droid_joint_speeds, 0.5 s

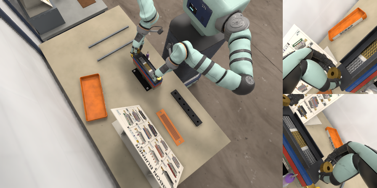R joints 122 41 -101 104 -123 63 -118, 518 21 167, 0 0 -100, 95 33 0, 22, tips 13 20 104, 18 54 105, 3 55 105. L joints 79 73 -56 122 92 -100 104, 508 212 167, 0 0 -100, -100 -9 0, 21, tips 12 -20 104, 19 -54 105, 4 -53 105. Torso joints 223. Base. Camera 782 453 940, -18 -26 -95, -85 52 2

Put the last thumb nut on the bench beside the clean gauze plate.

[0.13, 0.16, -0.06, 0.34, -0.12, 0.27, 0.37, 0.91, -0.001, 0.010, -0.004, 0.001, -0.005, -0.003, 0.001, -0.002, -0.002, -0.15, 0.14, 0.16, -0.23, 0.00, 0.30, -0.60, 0.92, 0.000, 0.000, 0.000, 0.000, 0.000, 0.000, 0.000, 0.000, 0.000, 0.000, 0.000, 0.000, 0.000]
